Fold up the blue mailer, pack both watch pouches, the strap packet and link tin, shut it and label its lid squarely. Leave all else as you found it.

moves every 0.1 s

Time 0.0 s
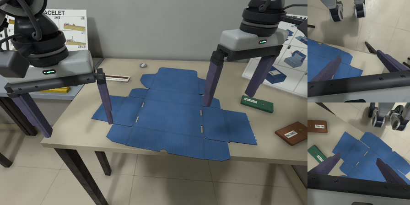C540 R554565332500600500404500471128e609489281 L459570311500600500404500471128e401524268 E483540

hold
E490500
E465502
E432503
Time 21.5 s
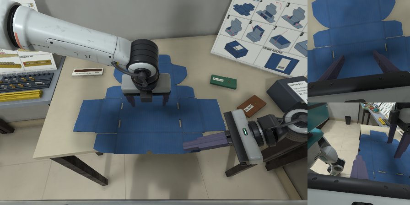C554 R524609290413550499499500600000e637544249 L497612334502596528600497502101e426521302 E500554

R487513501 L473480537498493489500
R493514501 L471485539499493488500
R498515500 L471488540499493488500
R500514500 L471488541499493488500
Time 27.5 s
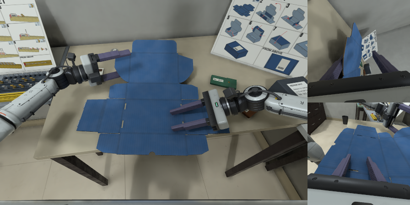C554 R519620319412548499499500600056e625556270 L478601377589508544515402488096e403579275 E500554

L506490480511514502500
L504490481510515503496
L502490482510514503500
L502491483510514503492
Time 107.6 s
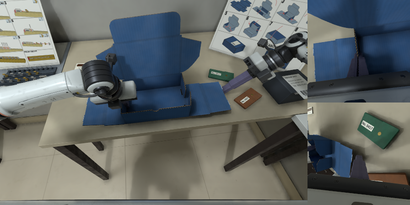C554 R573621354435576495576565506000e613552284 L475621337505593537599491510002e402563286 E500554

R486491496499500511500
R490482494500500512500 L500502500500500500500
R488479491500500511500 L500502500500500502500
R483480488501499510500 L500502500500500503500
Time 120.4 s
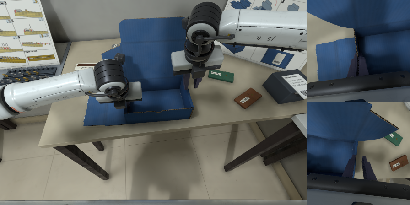C554 R536602344513596526599485506024e596530298 L476622337496593537600500510002e407563289 E500554

R500510500
R500513500
R501514501
hold
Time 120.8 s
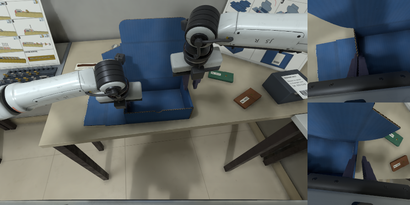C554 R536603345513596527599485506023e596530299 L476622337496593537600500510002e407563290 E500554

hold
hold
L498506500500500501524
hold
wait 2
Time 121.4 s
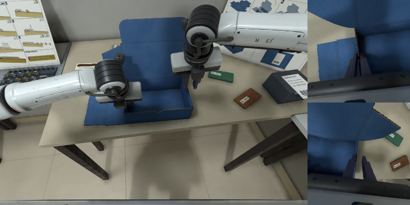C554 R536603345513596527599485506022e596530299 L475622337495593537599501510022e407563290 E500554

L502506501
hold
L502504501500500499504
L503493502507500500500
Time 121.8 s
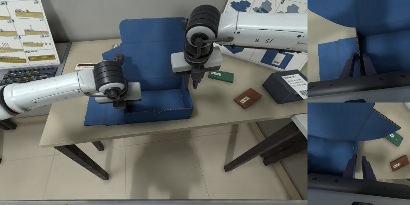C554 R536603345513596527599485506023e596530299 L475622337496593538599501510028e407563290 E500554

L505479501513501501500
L503464499513501501500
L500459496509500500500
L494463494502500497500e489482501
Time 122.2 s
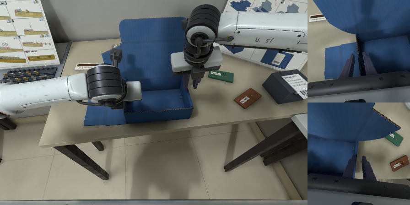C554 R536603345512596526599485506023e596530299 L476608336495584553600499509029e406560290 E500554

L487472492496502494500
Re498502501 L479486494492503490500
L473500495489503487500
L471505496488504486500
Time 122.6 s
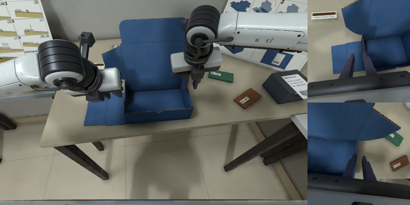C554 R536603345513596526599485506023e596530299 L468601332510589545599486507029e391555281 E500554

L470506497489504486489
L470507499489504486500
L469508502489504486479
L468511508489504486500
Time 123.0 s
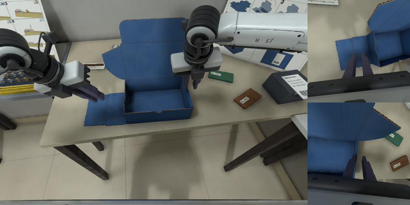C554 R536603345512596526599485507023e596530299 L454603331532591528594466504007e376551264 E500554

L466514514489504486493
L465518519489504486500
L465520522490504486500
L470523518492503489500
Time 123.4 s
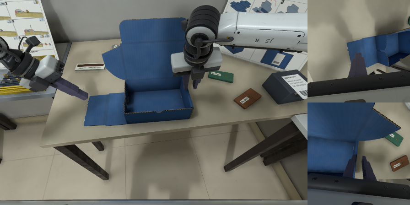C554 R536603345512596526599485507023e596530299 L439610338552584511584447506000e376553261 E500554

L475524513494502493500
L486516507497501497500
L496507503
hold
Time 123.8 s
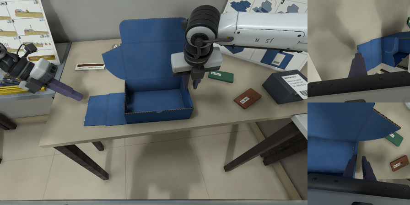C554 R536603345513596526599485507023e596530299 L432616341559581506580441507000e378556264 E500554

hold
hold
L500501502499500500500
L500502503
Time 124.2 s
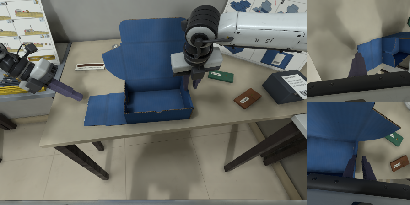C554 R536603345513596526599485506023e596530299 L432616342558581506581441508000e378556264 E500554

L500502503
hold
hold
R503514501499500501500 L500502502
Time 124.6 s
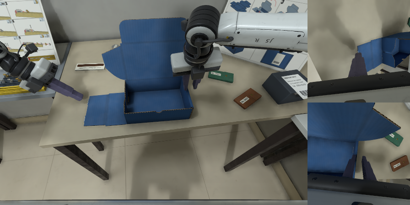C554 R536603345512596526599486507023e596530299 L432616342558581506581441508000e379556265 E500554

R505514501499500503500
R507514501499500504500
R508514501499500504500 L501502501
R508514501499501503500 L503509502500500498500
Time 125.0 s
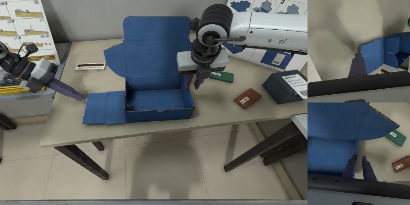C554 R538604345505597526600493507024e601531296 L432617342559581506580441508000e379557265 E500554

R507514501499501502500 L507516502500500496500
R506514501 L513512502500500493500
L517502502501500491500
L514492500501500490500
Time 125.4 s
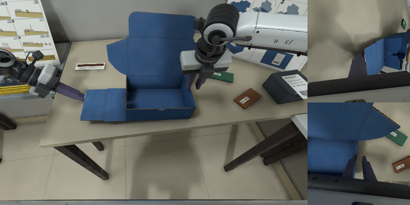C554 R538604345503597525600496507024e604531295 L438620342568573506573432507000e380560265 E500554

L511484497501500489500
R501513500500500497500 L513480494502500489500
R499513500500500496500 L519481493503500490500
R497513500500500494500 L527486492504500492500
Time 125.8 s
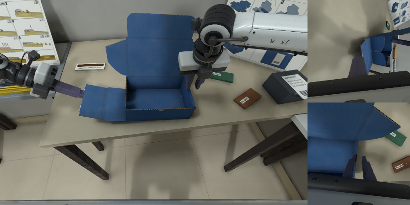C554 R538604345506596526599492507023e602531296 L444612339578562509562421504000e378561261 E500554

R496513500500501493500 L533492491505501495500
R496513500500501494500 L536497492507501496500
R499513500499500496500 L538500494508501497500
R497513499 L543507494508502498500
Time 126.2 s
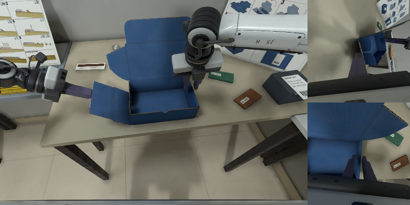C554 R537604345514596526599484506027e597530298 L459609336581557516558419495000e377562256 E500554

L543511497507501499514
L536508500507501500512
L526500502507500500536
R500499499501500500500 L512492501504501498500
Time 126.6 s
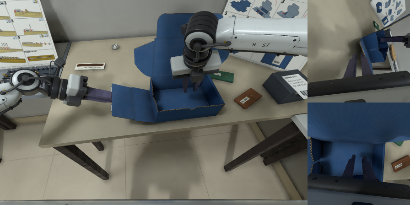C554 R536606344513596526599485506024e596531298 L472610336582554521557419486012e379566257 E500554

L500485501502501495500
L495484503501501495500
L497487502500501497516
L499492502
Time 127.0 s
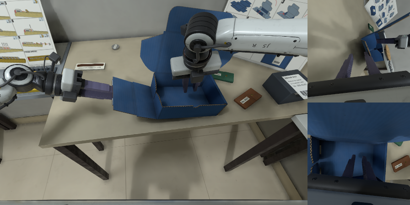C554 R536606344513596526599485506024e596531298 L471604337585549520552416484040e379565257 E500554

hold
hold
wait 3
L500500499
L500500498
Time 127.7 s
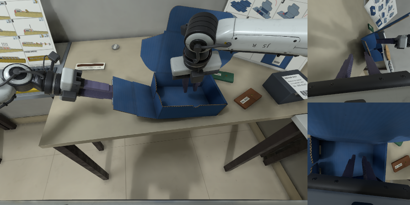C554 R536606344513596526599485506024e596531298 L471604336585549520552416484040e379565257 E500554

hold
hold
hold
R508506502499498503511 L503505497496498501460
R515512504499495507514 L507509493491495503500
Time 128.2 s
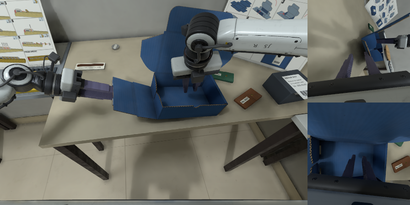C554 R538607345511596526599486508024e598532297 L472605336584550520553416487040e379565257 E500554

R517515505499494508500 L510510492489494504500
R516514505499494508500 L509510492490494504500
R513514504498495506500 L505507495494496502500
R510515503499497504500
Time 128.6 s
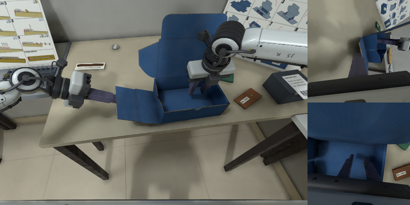C554 R544614347498597524599498516038e608536291 L475609333580557520557418503000e378564258 E500554

R505516501500499502500
R502515500500500501500
R500511500
R500508500
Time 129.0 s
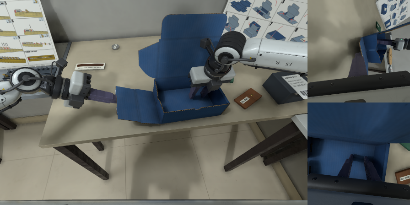C554 R546620347496597523598500517038e610539290 L475609333580557520557418503000e378564258 E500554

R500508500
R500508500
R500508500
R500508500
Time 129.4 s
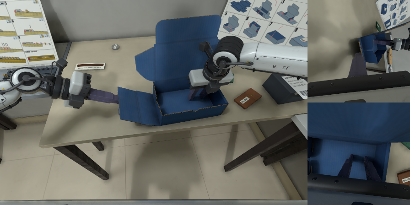C554 R546622347496597524598500517038e609541290 L475609333580557520557418503000e378564258 E500554

hold
hold
hold
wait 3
L513501499
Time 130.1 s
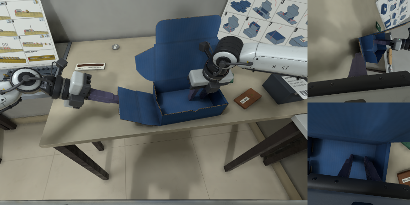C554 R546622347496597524598500517038e609541290 L475609333580557520558418503000e378564258 E500554

L525503497501499500500
L530504497502498500500
L531503498504498500500
L533502501506499500500
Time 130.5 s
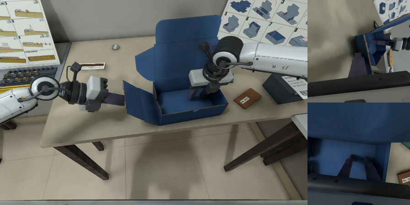C554 R546622347496597524598500517038e609541290 L489610331579556524558418500000e382567262 E500554

L535503503507500500514
L534503505507501501512
L528502505507501501536
L514494504505500498500
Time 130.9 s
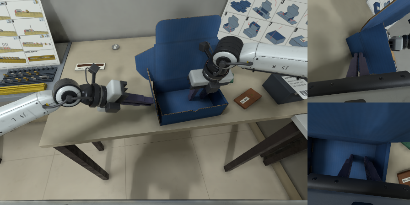C554 R546622347496597524598500517038e609541290 L501610333579554530558419491012e388571267 E500554

L502485502502501495500e495496499
Re499500501 L496483503501501495500
L496486504501501497528
L498493502
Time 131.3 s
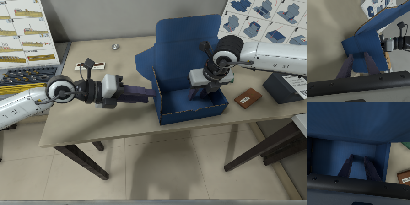C554 R546622347496597524598500517038e609539291 L500603334582548530553416489039e386569267 E500554

L500498502
hold
hold
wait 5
L509500504
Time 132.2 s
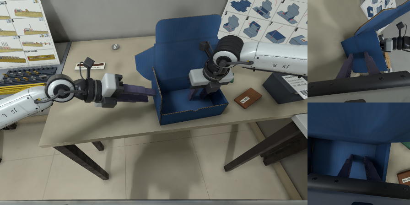C554 R546622347496597524598500517038e609539291 L500603334582548529553416489040e386569267 E500554

L517499506
L517501505498499504500
L513502503498498509500
L510506501498497512500
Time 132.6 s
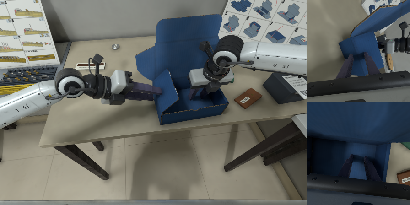C554 R546622348496597524599500517038e609539291 L506603336578554530559420491039e391569273 E500554

L508510501497496514500
L506513500496496516500
L504514500496496516506
L502513500496496516500
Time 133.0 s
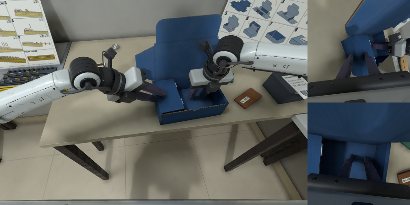C554 R546622348496597524599500517038e609540291 L508607336563571531575434498040e399567281 E500554

R500508499 L501513501496496517500
L502514501496495517500
L502516500496495518500
L501518500496495519500
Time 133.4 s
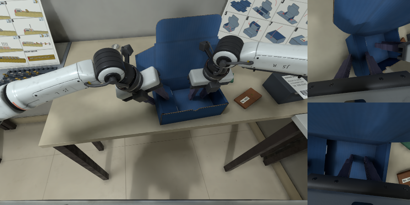C554 R546622348496597524599500517038e609540291 L509612336542586530589454507046e411565291 E500554

L499517500497496518504
L497515499497496518500
L495513499496495518500e534488515
L494510499496495518500
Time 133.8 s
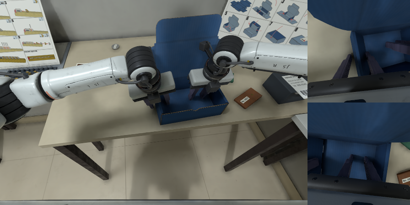C554 R546622348496597524599500517038e609539291 L508618335515595528597480515051e425561298 E500554

L493507499496496517500
L495504499497497512500
L497502500499499507500
hold
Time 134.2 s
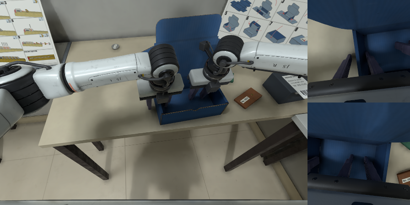C554 R546622348496597524599500517038e609539291 L506619335497597524598499520051e436557301 E500554

L499501500500500501500
hold
L499501500500500501460
L500501500500500500460
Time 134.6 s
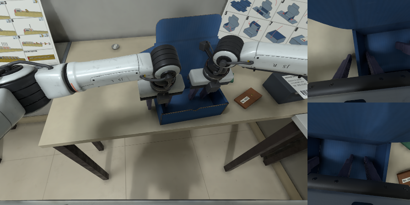C554 R546622347496597524599500517038e609539291 L506619335495597525598499520051e436557301 E500554

L500501501499500500460
hold
hold
L496503500500500501470
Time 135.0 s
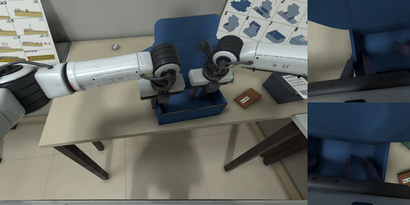C554 R545622348496597524598500517037e609539291 L507619335497597524598498520024e436557301 E500554

L497503500
hold
hold
hold
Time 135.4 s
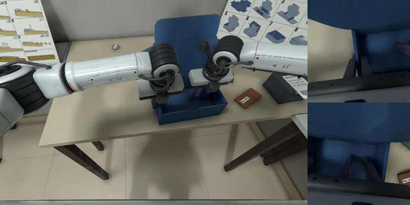C554 R546622348496597524598500517037e609540291 L505619335496597524598499520010e436557301 E500554

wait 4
L504503501500500499509
hold
hold
hold
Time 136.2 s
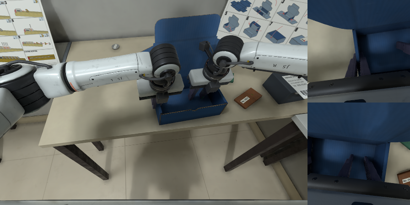C554 R546622348496597524598500517038e609540291 L505619334495597524598500520009e436557301 E500554

hold
hold
hold
L504502501500500499514
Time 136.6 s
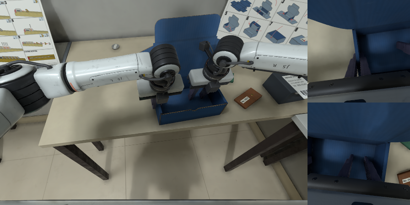C554 R546622348496597524598500517038e609540291 L505619334495597524598500520010e436557301 E500554

hold
hold
hold
L500494502
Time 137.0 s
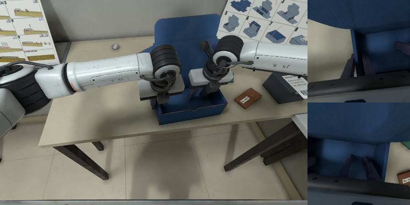C554 R545622347496597524598500517038e609539291 L506619334496597524598499520024e436557301 E500554

L498480505
L497468507
L497465507
L496470505499500503500
